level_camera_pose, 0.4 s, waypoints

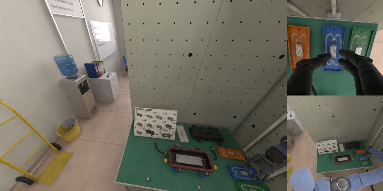R 766 849 256, 1 100 -1, -12 -1 -99, 20, tips 0 -22 177, 15 20 178, -15 20 178. Base. Camera 926, 0 57 82, 100 1 0
R692712314501600499488499401020t500500500i500500500m500500500 B500500500

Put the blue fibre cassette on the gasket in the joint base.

R691724316500600500489500401020t500499501m500499500
